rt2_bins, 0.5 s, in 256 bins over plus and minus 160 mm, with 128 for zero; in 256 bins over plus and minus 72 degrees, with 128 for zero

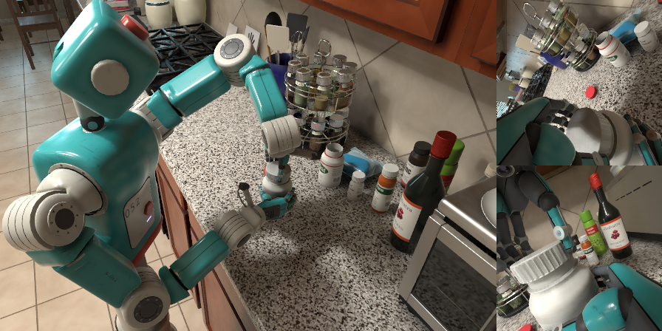R 302 200 126, -21 96 -17, 98 21 -1, 61, tips 10 -5 82, 14 66 83, 3 65 83, -8 65 81, -18 61 71. L 304 205 182, -3 0 -100, 24 -97 0, 47, tips 10 -3 82, 13 -60 83, 2 -61 83, -9 -57 80, -18 -55 72. Camera 434 -414 674, -25 76 -61, 95 31 0

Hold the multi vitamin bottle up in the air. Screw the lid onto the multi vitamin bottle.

0 128 128 128 128 128 128 70 127 128 128 128 129 128 128 128 128 128 128 128 129 127 128 128 128 125 128 128 128 126 128 128 128 128 128 128 128 128 128 128 128 128 128 128 128
